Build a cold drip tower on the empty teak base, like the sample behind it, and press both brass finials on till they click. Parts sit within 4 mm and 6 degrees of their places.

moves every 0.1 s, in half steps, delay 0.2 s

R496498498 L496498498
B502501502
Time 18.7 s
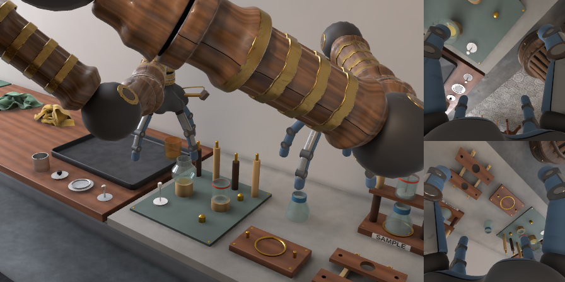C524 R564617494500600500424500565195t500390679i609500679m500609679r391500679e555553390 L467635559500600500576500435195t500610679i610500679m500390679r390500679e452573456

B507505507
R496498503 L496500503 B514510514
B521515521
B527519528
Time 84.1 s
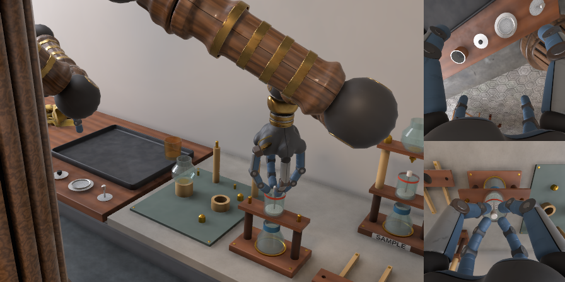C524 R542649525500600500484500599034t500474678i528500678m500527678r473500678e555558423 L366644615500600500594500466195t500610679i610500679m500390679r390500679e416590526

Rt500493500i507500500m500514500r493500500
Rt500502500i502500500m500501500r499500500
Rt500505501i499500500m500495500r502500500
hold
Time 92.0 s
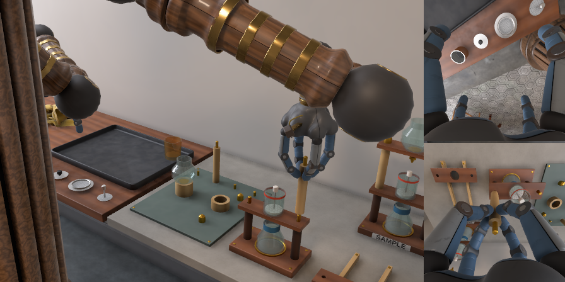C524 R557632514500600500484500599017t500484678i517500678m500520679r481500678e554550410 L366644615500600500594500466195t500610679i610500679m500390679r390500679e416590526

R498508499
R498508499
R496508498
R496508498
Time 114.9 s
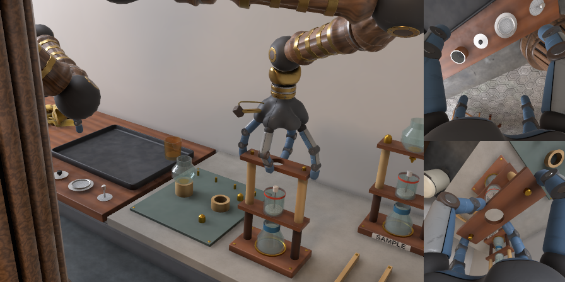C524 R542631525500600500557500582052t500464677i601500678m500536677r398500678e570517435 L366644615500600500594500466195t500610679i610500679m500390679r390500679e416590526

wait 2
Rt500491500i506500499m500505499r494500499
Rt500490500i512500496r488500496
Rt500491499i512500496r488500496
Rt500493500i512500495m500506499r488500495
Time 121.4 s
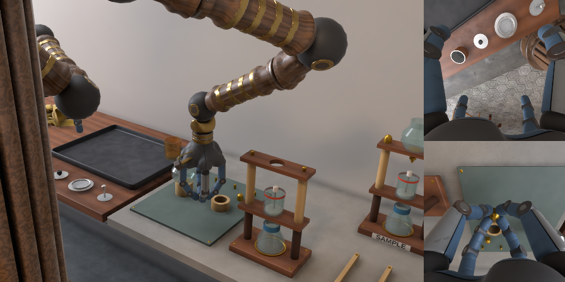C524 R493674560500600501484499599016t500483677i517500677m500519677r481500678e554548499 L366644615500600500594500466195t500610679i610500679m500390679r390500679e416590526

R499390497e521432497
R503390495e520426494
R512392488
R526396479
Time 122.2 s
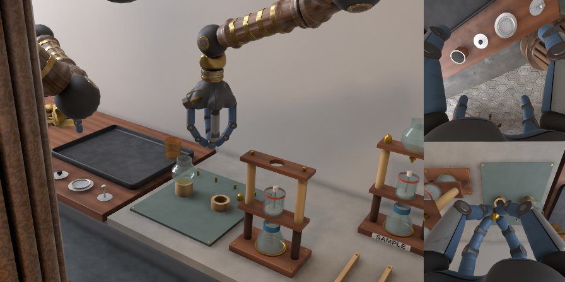C524 R503627553500600501484499599016t500483677i517500677m500519677r481500678e568512484 L366644615500600500594500466195t500610679i610500679m500390679r390500679e416590526

R581462441e517448404
R583470438i487500493r514499492
R585474438
R584478436e498460411
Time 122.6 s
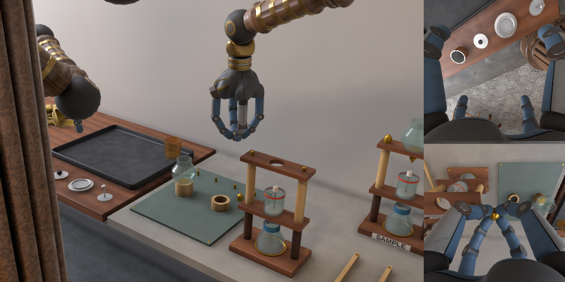C524 R518618542500600501484499599016t500483677i517500677m500519677r481500678e571503468 L366644615500600500594500466195t500610679i610500679m500390679r390500679e416591526

R583476438
R585478438
R585484438498500499500
R582494439e485480433
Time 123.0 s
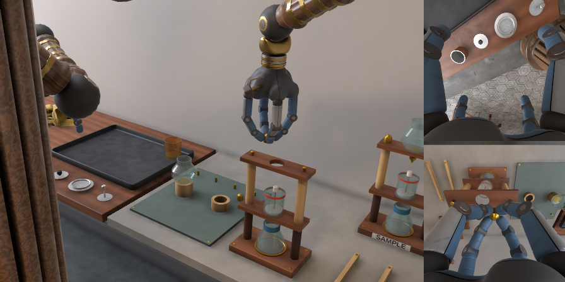C524 R540613526500600500484499599016t500483677i517499677m500518677r481500678e570491440 L366644615500600500594500466195t500610679i610500679m500390679r390500679e416590526

R567514448e489496448
R552530461e495516469
R526536479e502526492
R506532492e505526504
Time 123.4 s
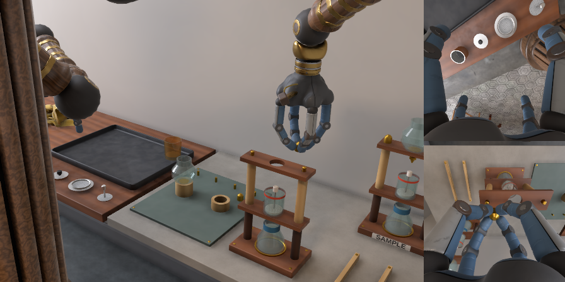C524 R556616515500600500484500599016t500483677i517499677m500518677r481500678e568490427 L366644615500600500594500466195t500610679i610500679m500390679r390500679e416590526

R498518499e505516509
hold
hold
hold
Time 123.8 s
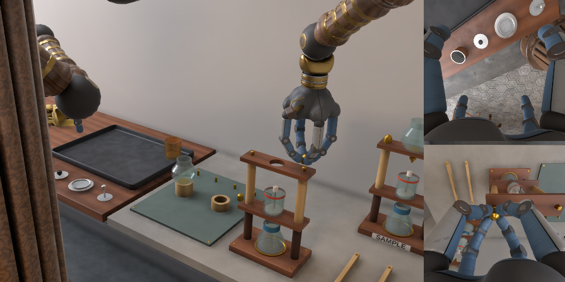C524 R557621514500600500484500599016t500483677i517499677m500518677r481499678e568493427 L366644616500600500594500466195t500610679i610500679m500390679r390500679e416590526

Rt500512493i484500490m499483490r519499488
R496500498t500520487i472500481m499472481r530499479
R495506496t500524484i468500477m499467477r534499475
R495508496
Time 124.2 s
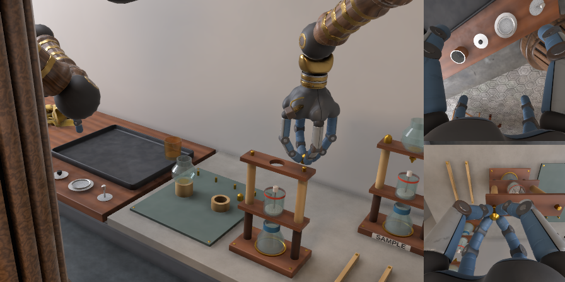C524 R557621514500600500484500599015t500483677i517499677m500518677r482499677e568493427 L366644615500600500594500466195t500610679i610500679m500390679r390500679e416590526

R496508498
R496508498
R496510498
R496510498
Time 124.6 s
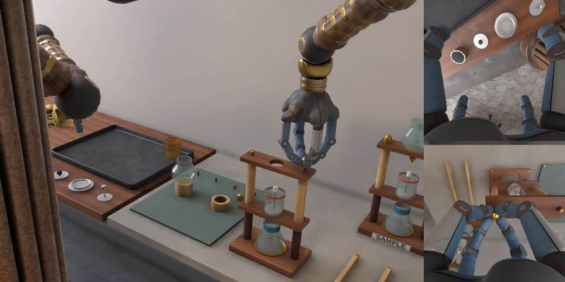C524 R557623514500600500484500599014t500484677i516499677m500518677r482499677e568495427 L366644615500600500594500466195t500610679i610500679m500390679r390500679e416590526

R496508498
R496508498
R498508499
R498508499
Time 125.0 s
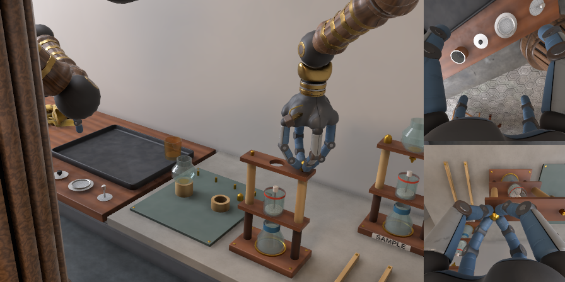C524 R557626514500600500484500599014t500484677i516499677m500518677r482499677e569497428 L366644615500600500594500466195t500610679i610500679m500390679r390500679e416590526

R496510498
R496514498
R497518496
R499522497i467501476m500467476r533501476
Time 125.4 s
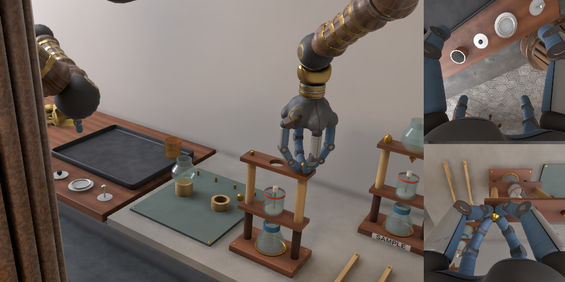C524 R557627514500600500483500599014t500484677i516499677m500518677r482499677e569498428 L366644615500600500594500466195t500610679i610500679m500390679r390500679e416590526

R499526497
R497530496
R498498499500500500500
hold
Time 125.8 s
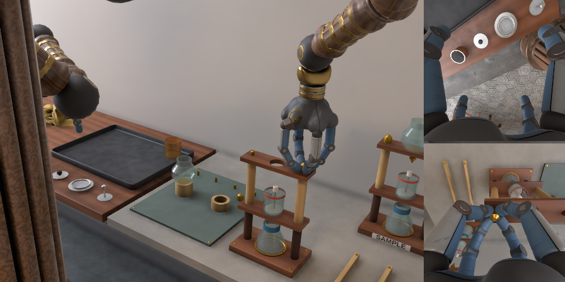C524 R557627514501600500484500599014t500484676i516500676m501518676r482500676e569499428 L366644615500600500594500466195t500610679i610500679m500390679r390500679e416590526

hold
R495500496
hold
hold
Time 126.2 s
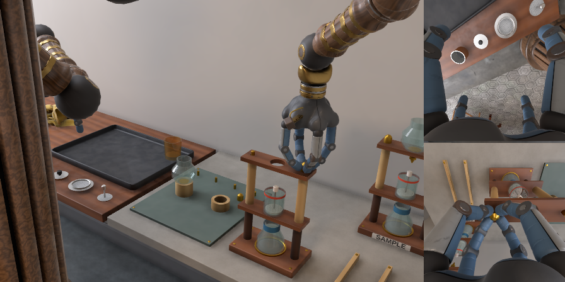C524 R557627514500600500483500599014t500484676i516499676m501518676r482500676e569499428 L367644616500600500594500466195t500610679i610500679m500390679r390500679e416590526

R496502498
L498500499
R498498499
hold
hold
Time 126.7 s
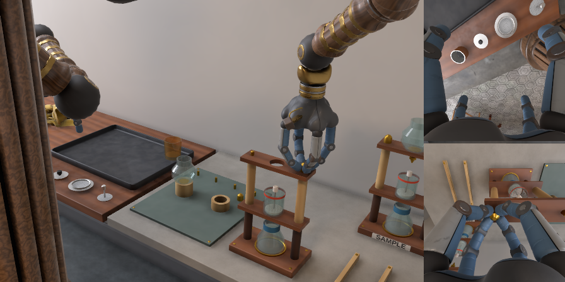C524 R557627514500600500483500599014t500484676i516499676m501518676r482500677e569499428 L366644615500600500594500466195t500610679i610500679m500390679r390500679e416590526

hold
R496498498
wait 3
Rt500518489i473501482m499472482r528500482
Rt500507496i489500494m500489494r511500494
Rt500499500i501500500m500501500r499500500
Rm500501500
Rt500499500i502500500m500502500r499500500
Rt500498499m500502499r499500499
Rt500494500i506500500m500505500r495500500
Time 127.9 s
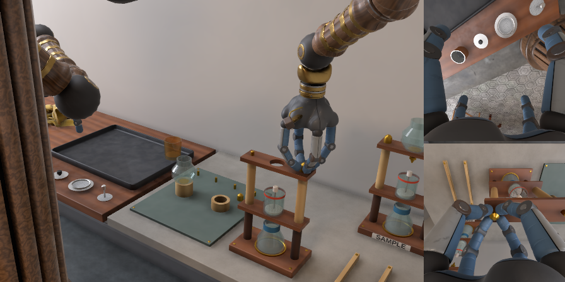C524 R557626514500600500483500599019t500482677i519499677m501520677r480500677e569499428 L366644615500600500594500466195t500610679i610500679m500390679r390500679e416590526

Rt500486501i515501501m499514501r486500501
Rt500483502i519501501m499516502r482500501
Ri514501502m499512502r487500502
hold
hold
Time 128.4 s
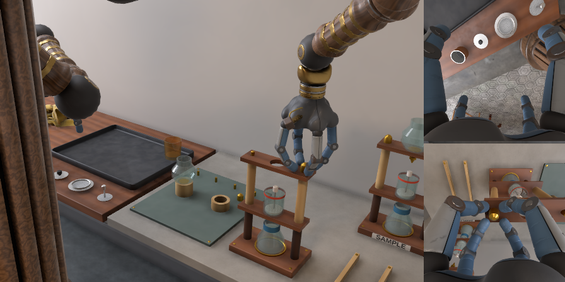C524 R557627514500600500483500599047t500467678i533500678m501533678r467500678e569499428 L366644615500600500594500466195t500610679i610500679m500390679r390500679e416590526

hold
Rm500501500
R498496499
R496486498
R496470498
R495454511500502500500
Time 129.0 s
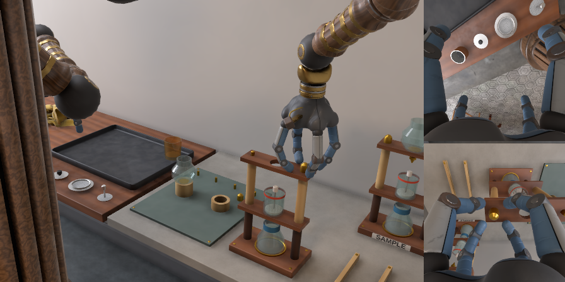C524 R557626514501600500483500599054t500463679i537500679m500537679r463500679e569498427 L366644615500600500594500466195t500610679i610500679m500390679r390500679e416590526

R495446529
R496470560499504502500e511494556
R498504588500506500500e518522584
R496534596500506500500e517548599
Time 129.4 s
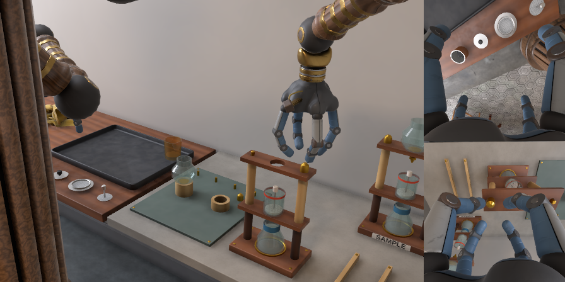C524 R557617521500600500485500599054t500463679i537500679m500537679r463500679e569493432 L366644615500600500594500466195t500610679i610500679m500390679r390500679e416590526

R496548593500506500500e513556595
R492554587501506498500e507558592
R487556583501506498500e502560589 Le502494501
R479558581503506499500e495560589
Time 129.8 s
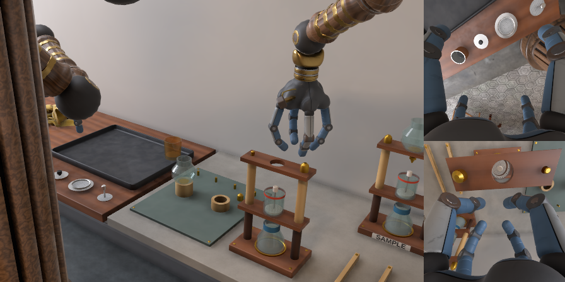C524 R556627542500600499490501600054t500463679i537500679m500537679r463500679e572504453 L366644616500600500594500466195t500610679i610500679m500390679r390500679e416591526

R473560580503506499500
R467558579501506498500
R459560576501508498500
R452560572503508499500
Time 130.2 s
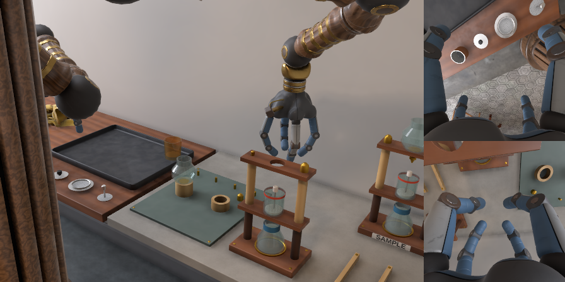C524 R552640561499600499495501600054t500463679i537500679m500537679r463500679e570517472 L366644615500600500594500466195t500610679i610500679m500390679r390500679e416590526

R446558567503506499500e469552583
R441556563504506497500
R439558559504508497500
R438564555501508498500
